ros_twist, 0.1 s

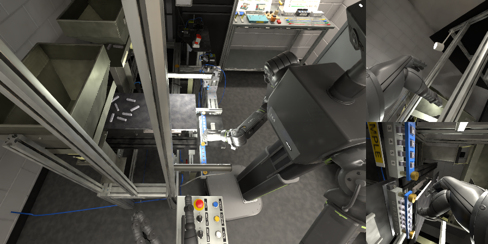R 287 -219 947, 11 -76 -64, 99 14 0, 22, tips 13 16 105, 13 63 106, 6 36 62, -8 34 55, -18 33 50. L 548 195 1456, 15 -98 13, -88 -19 -43, 81, tips 13 10 103, 18 -89 104, 3 -89 105, -11 -90 102, -24 -88 86. Base. Camera 533 235 1793, -11 -55 -83, -99 17 2

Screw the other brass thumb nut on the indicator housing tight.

right_twist: {linear: {x: -0.102, y: 0.077, z: 0.091}, angular: {x: 0.01, y: 0.00, z: 0.36}}
right_gripper: {position: 0.040}
right_thumb: {thumb_x: -0.001, thumb_y: -0.019, thumb_z: 0.000}
right_index: {index_x: 0.000, index_y: 0.023, index_z: 0.000}
right_middle: {middle_x: 0.000, middle_y: 0.000, middle_z: 0.000}
right_ring: {ring_x: 0.000, ring_y: 0.000, ring_z: 0.000}
right_little: {little_x: 0.000, little_y: 0.000, little_z: 0.000}
left_twist: {linear: {x: 0.000, y: 0.000, z: 0.000}, angular: {x: 0.00, y: 0.00, z: 0.00}}
left_gripper: {position: 0.081}
left_thumb: {thumb_x: 0.000, thumb_y: 0.000, thumb_z: 0.000}
left_index: {index_x: 0.000, index_y: 0.000, index_z: 0.000}
left_middle: {middle_x: 0.000, middle_y: 0.000, middle_z: 0.000}
left_ring: {ring_x: 0.000, ring_y: 0.000, ring_z: 0.000}
left_little: {little_x: 0.000, little_y: 0.000, little_z: 0.000}
cmd_vel: {linear: {x: 0.000, y: 0.000}, angular: {z: 0.00}}
